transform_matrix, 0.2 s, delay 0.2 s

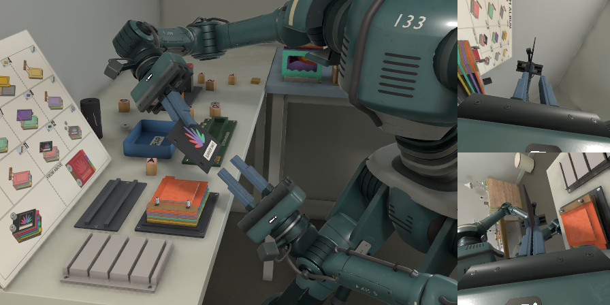R 392 -153 175, -13 84 -53, 51 -40 -76, 2. L 351 -64 117, 46 -64 61, -52 36 77, 23. Base. Camera 753 637 517, -45 -79 -42, -87 48 2
right matrix: 0.851 0.508 -0.134 0.392 0.372 -0.402 0.837 -0.153 0.371 -0.762 -0.531 0.175; gripper: 0.002
left matrix: 0.720 -0.522 0.457 0.351 0.673 0.365 -0.644 -0.064 0.169 0.771 0.614 0.117; gripper: 0.023
base: 0.000 0.000 0.000

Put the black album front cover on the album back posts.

right gripper: 0.000
left matrix: 0.733 -0.510 0.451 0.364 0.666 0.399 -0.630 -0.079 0.141 0.762 0.631 0.121; gripper: 0.015
